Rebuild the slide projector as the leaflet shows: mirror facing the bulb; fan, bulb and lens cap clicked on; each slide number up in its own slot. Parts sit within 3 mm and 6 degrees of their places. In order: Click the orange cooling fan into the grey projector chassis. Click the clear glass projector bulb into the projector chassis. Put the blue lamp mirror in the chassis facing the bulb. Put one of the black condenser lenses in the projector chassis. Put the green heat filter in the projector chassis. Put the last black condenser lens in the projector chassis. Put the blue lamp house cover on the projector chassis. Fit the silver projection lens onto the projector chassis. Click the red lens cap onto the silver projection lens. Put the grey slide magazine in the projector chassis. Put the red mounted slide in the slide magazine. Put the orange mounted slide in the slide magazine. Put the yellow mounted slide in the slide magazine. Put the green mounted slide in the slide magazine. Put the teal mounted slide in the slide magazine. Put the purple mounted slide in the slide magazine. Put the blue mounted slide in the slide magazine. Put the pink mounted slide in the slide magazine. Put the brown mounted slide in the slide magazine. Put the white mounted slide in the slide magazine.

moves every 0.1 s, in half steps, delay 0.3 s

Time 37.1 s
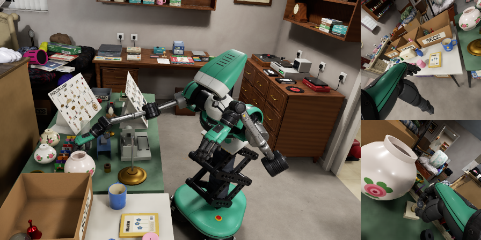C527 R386724560477596486418473451006t514532624i519563625m506543571r490540563l479539556e474692643 L546662494500600500579500561096t515512623i521394624m504394625r487393622l472396602e622677503

R500496500e496494505
R500478500m500500497r500501497l500500498e495488506
R501458502e495484506
R513442508500496500500m500500497l500501498
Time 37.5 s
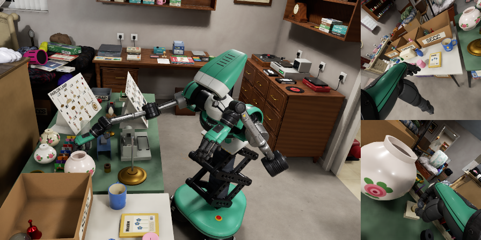C527 R386724560477596486418473450006t514532624i516563625m507544567r490540559l479539554e474691643 L546662494500600500579500561096t515512623i521394624m504394625r487393622l472396602e622677502

R528438514500490500500
R550440527500482500500m500501498r499501499l500501499
R572444539500474500500
R586452545502468499500
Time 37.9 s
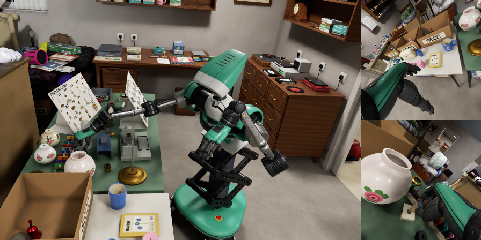C527 R389713562477596485419472448006t515532624i516563625m507544564r491541557l479540552e472689648 L546662494500600500579500561096t515512623i521394624m504394625r487393622l472396602e622677503

R594462545500466497500t505526489m500501500r500502499l500501500
R596476548500466497500e508500594
R597488552500466497500
R595498556500468497500
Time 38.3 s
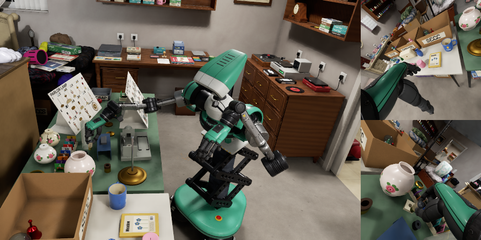C527 R406703570479596480432472432007t515532624i516563625m507545563r490542556l478541551e472692666 L546662494500600500579500561096t515512623i521394624m504394625r487393622l472396602e622677503

R593508560500470497500
R588516564500472497500
R585520566500472497500
R578522561500474497500
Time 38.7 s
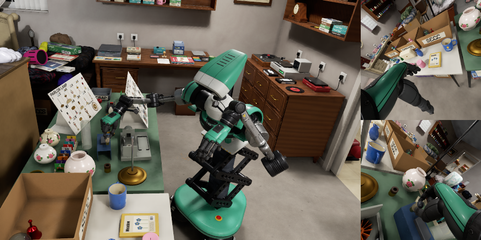C527 R426702582484596477449472419007t517532624i516563625m507545563r490543556l478542551e476691687 L546662494500600500579500561096t515512623i521394624m504394625r487393622l472396602e622677503

R571522551500478497500
R553518538500484497500t501526489
R534512522502488499500
R516506511
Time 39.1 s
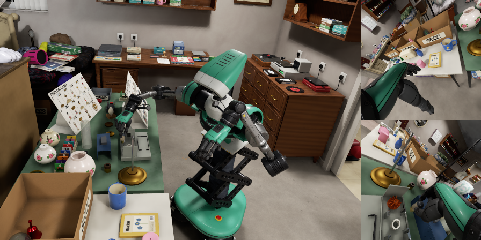C527 R442707594488596474464472411007t517532624i516563625m507545563r490543556l478542551e484681707 L546662494500600500579500561096t515512623i521394624m504394625r487393622l472396602e622677503

R505502504
hold
hold
hold
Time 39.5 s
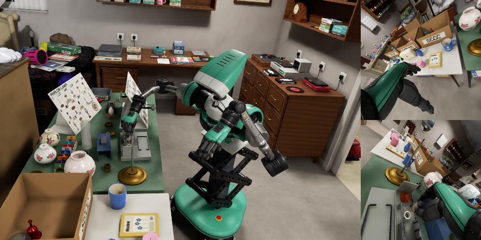C527 R447709597490596474469473409007t516532624i516563625m507545563r490543556l478542551e487676711 L546662494500600500579500561096t515512623i521394624m504394625r487393622l472396602e622677503

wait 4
R498508504506500495500
R499516508512500493500
R499522506509500496500
R501526502
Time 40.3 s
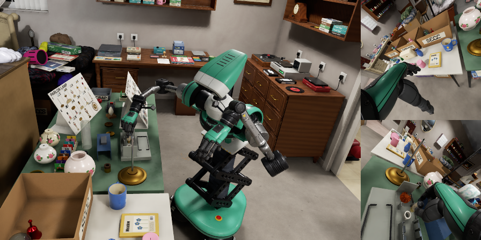C527 R447709598491597476468475409007t516532624i516563625m507545563r490543556l478542551e487677710 L546662494500600500579500561096t515512623i521394624m504394625r487393622l472396602e622677503

R503524500502500499500
R501518502
R500514500
R500514500
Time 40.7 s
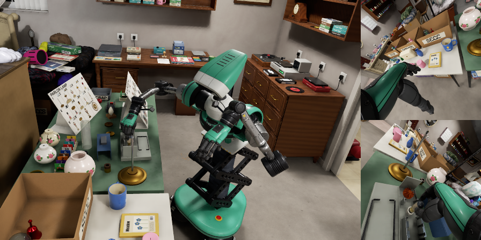C527 R447715598494598480468479408007t516532624i516563625m507545563r490543556l478542551e486679709 L546662494500600500579500561096t515512623i521394624m504394625r487393622l472396602e622677503

R500514500
R500512500
R501510502
hold
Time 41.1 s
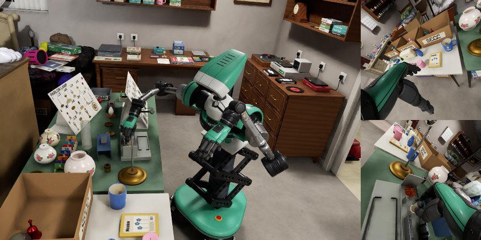C527 R447718598494598480468479408007t516532624i516564625m507545563r490543556l478542551e486679709 L546662494500600500579500561096t515512623i521394624m504394625r487393622l472396602e622677503

hold
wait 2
R500506500
R500500500
R500494503
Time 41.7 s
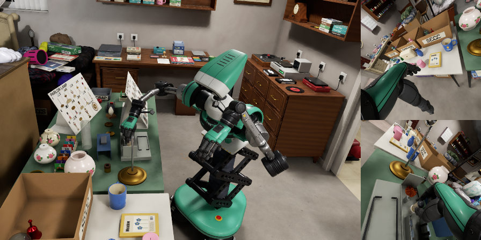C527 R447718598493598480468479408007t515533624i515564625m507545563r490543556l478542551e486679710 L546662494500600500579500561096t515512623i521394624m504394625r487393622l472396602e622677503

R501492502
hold
hold
R500496500
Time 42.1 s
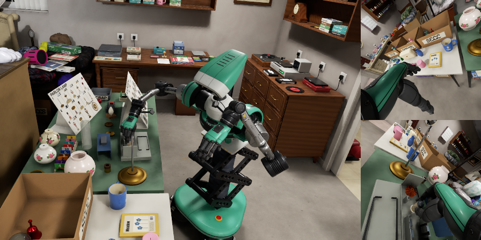C527 R447718598494598481468480408007t515533624i515564625m507545563r490543556l478542551e486679709 L546663494500600500579500561096t515512623i521394624m504394625r487393622l472396602e622677502

R500500500t501519493i503480493
Rt500507498i501493498
Rt500499500i500501500
Rt500499500i500501500
Rt500499500i500502500
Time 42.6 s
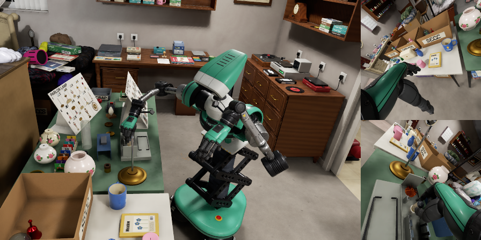C527 R447718598494598481468480408007t515532624i515564625m507545563r490543556l478542551e486680709 L546662494500600500579500561096t515512623i521394624m504394625r487393622l472396602e622677502

Rt500498500i500502500
Rt500497500i500503500
hold
Rt500496500i500501500m500499505r500499502l500500502
Rm500499506r500498506l501498505
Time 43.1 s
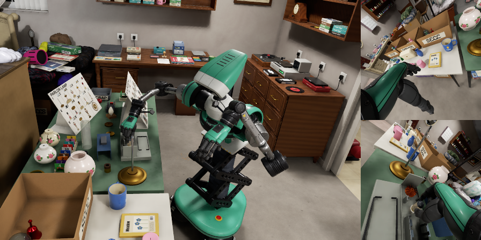C527 R447718598494598481468480408013t515529624i515568625m507545563r490543556l478542551e486680709 L546662494500600500579500561096t515512623i521394624m504394625r487393622l472396602e622677503

Rm500500506r500498504l500499503
Rm500500506r500497504l501498505
R499496498m500499505r500498504
R499478498l501499504
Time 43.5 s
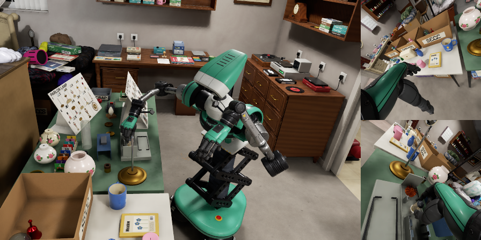C527 R447718598494598481468480408016t515525624i515569625m507544568r490541560l478540554e486680709 L546662494500600500579500561096t515512623i521394624m504394625r487393622l472396602e622677503

R500456500
R499430506501496502500m500500501r500501501
R500410513501490504500t500496500i500503500r500501501
R499400526502484506500t500490500i500509500r500501501
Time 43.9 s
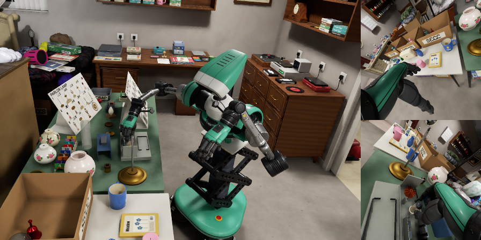C527 R447713598494598481468480408016t515525624i515569625m507543573r490539564l479539559e486679709 L546662494500600500579500561096t515512623i521394624m504394625r487393622l472396602e622677503

R499400538504478509500t500485500i500514500
R496400545504476509500t500487500i500513500r500500501e503468508
R496400545504476509500
R496408541504478509500
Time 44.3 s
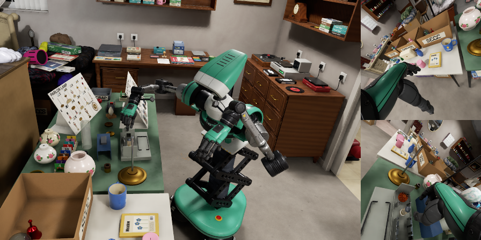C527 R447693603491598481479480404029t515516624i515578625m507543574r490540565l479539559e486674710 L546662494500600500579500561096t515512623i521394624m504394625r487393622l472396602e622677503

R498420534503480508500
R498440524504484505500
R498462517502488503500
R499482508
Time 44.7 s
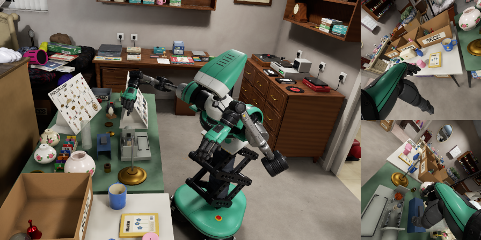C527 R446674612487597482496481402041t515508624i515586625m507543574r490540566l479539559e485672709 L546662494500600500579500561096t515512623i521394624m504394625r487393622l472396602e622677502

hold
hold
R500500500
hold
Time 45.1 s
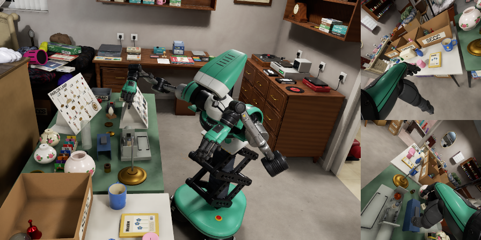C527 R446669614486597482501482402041t515508624i515586625m507543574r490540566l479539559e483673707 L546662494500600500579500561096t515512623i521394624m504394625r487393622l472396602e622677502

hold
B499498498
B497492490
B493484479
B489475469
B486467460
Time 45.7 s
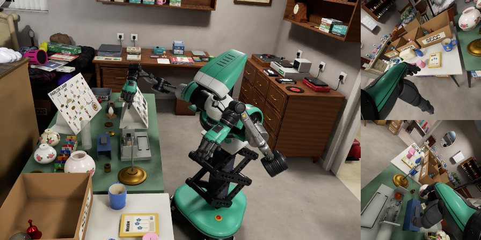C527 R446669615486597483501483402041t515508624i515586625m507543574r490540566l479539559e483673707 L545663495500600500579500561096t515512623i521394624m504394625r487393622l472396602e622677503

B483461452
B480456445
B478453440
B477451437
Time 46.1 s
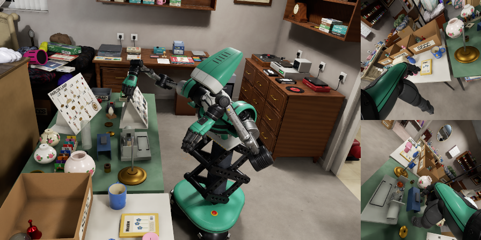C527 R441669648484597484489483402041t515508624i515586625m507543574r490540566l479539559e490673735 L526663516500600500586500551096t515512623i521394624m504394625r487393622l472396602e602677515

B477450437
B477451439
B479454443
B481459448
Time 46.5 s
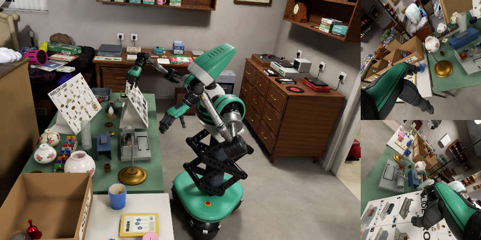C527 R442669697482597487471482406041t515508624i515586625m507543574r490540566l479539559e506673774 L502662553500600500594500535096t515512623i521394624m504394625r487393622l472396602e577677538

B484465455
B487472464
B492479475
B496488486
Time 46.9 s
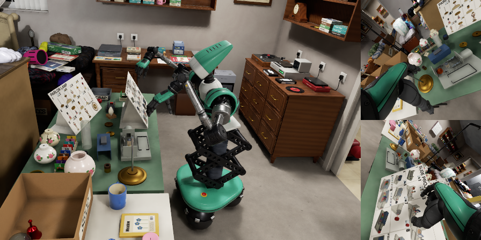C527 R450669735480597490458482411041t515508624i515586625m507543574r490540566l479539559e521673799 L488662584500600499598500521096t515512623i521394624m504394625r487393622l472396602e562677555

hold
hold
hold
hold
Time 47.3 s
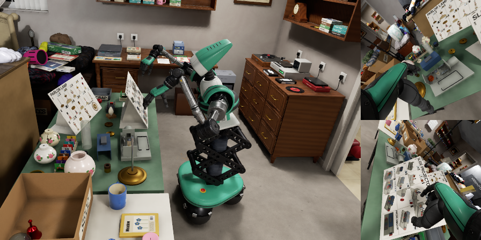C527 R454669752479597491453482414041t515508624i515586625m507543574r490540566l479539559e532673814 L483662599500600499599500515096t515512623i521394624m504394625r487393622l472396602e553677568

hold
hold
hold
R492508513501496502500
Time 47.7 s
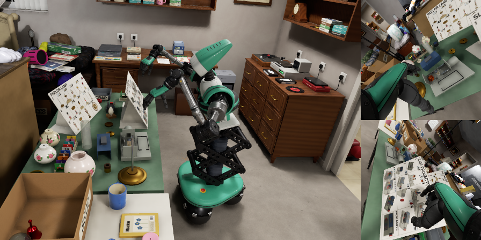C527 R454669752479597491453482414041t515508624i515586625m507543574r490540566l479539559e532673814 L483662598500600500599500515096t515512623i521394624m504394625r487393622l472396602e553677568

R484518532504490502500
R474530555505486504500
R467540570506480505500
R462546579508478507500
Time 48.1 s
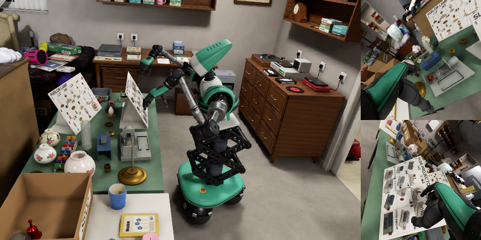C527 R453671754479597492456483412041t515508624i515586625m507543574r490540566l479539559e533673814 L483662598500600500599500515096t515512623i521394624m504394625r487393622l472396602e554677568

R462550579508476507500
R465554579510476507500
R465556576510476507500
R459562568510476507500
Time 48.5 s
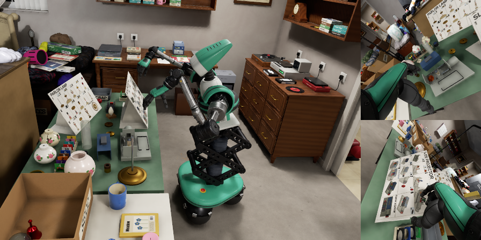C527 R445680770475597493471486405041t515508624i515586625m507543574r490540566l479539559e532675814 L483662598500600500599500515096t515512623i521394624m504394625r487393622l472396602e554677568

R452568556510476507500
R444572535510476507500
R436570515510476507500
R438562494510478507500
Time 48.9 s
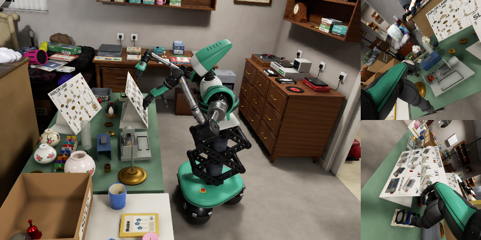C527 R435694785471596495488491401041t515508624i515586625m507543574r490540566l479539559e525681809 L483662598500600500599501515096t515512623i521394624m504394625r487393622l472396602e554677568

R447554482510480507500
R461538482509484506500
R476524485506490505500
R488510491
